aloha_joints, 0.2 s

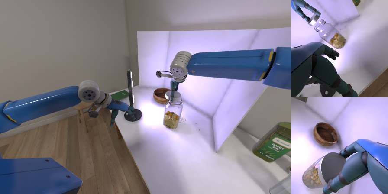R joints 113 41 -94 87 -98 71 -102, 646 -5 1049, -1 0 -100, 99 -11 -1, 85, tips 14 -6 125, 21 95 127, 4 93 126. L joints 30 88 -20 129 96 -59 -1, 455 231 962, 0 0 -100, -65 76 0, 96, tips 15 12 123, 21 -106 124, 4 -106 125. Torso joints 533. Base. Camera 139 25 1343, 81 22 -55, 26 -97 0
[0.519, 1.537, -0.352, 2.244, 1.677, -1.030, -0.025, 1.00, 0.015, 0.012, 0.123, 0.021, -0.106, 0.124, 0.004, -0.106, 0.125, 1.965, 0.722, -1.636, 1.515, -1.717, 1.237, -1.775, 0.89, 0.014, -0.006, 0.125, 0.021, 0.095, 0.127, 0.004, 0.093, 0.126, 0.533, 0.000, 0.000, 0.000]

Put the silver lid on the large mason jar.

[0.518, 1.538, -0.352, 2.244, 1.678, -1.030, -0.025, 1.00, 0.015, 0.012, 0.123, 0.021, -0.106, 0.124, 0.004, -0.106, 0.125, 1.919, 0.740, -1.627, 1.448, -1.720, 1.159, -1.922, 0.73, 0.016, 0.031, 0.127, 0.019, 0.079, 0.129, 0.005, 0.080, 0.125, 0.533, 0.000, 0.000, 0.000]
